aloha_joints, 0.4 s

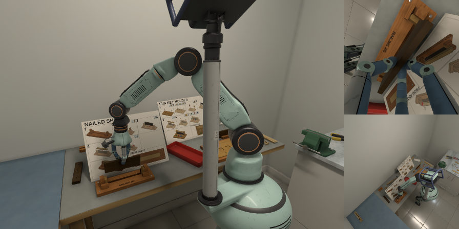R joints -56 31 97 -3 47 57, 283 446 125, -1 5 -100, 100 1 -1, 5, tips 0 -18 147, 4 4 147, -6 4 145. Torso joints 306. Base. Camera -492 566 634, 84 -41 -35, -44 -90 0
[-0.981, 0.534, 1.695, -0.058, 0.821, 1.002, 0.03, 0.000, -0.018, 0.147, 0.004, 0.004, 0.147, -0.006, 0.004, 0.145, 0.306, 0.000, 0.000, 0.000]

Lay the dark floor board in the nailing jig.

[-0.976, 0.541, 1.702, -0.059, 0.806, 0.999, 0.04, 0.000, 0.001, 0.137, -0.016, -0.009, 0.131, 0.012, -0.007, 0.131, 0.306, 0.000, 0.000, 0.000]
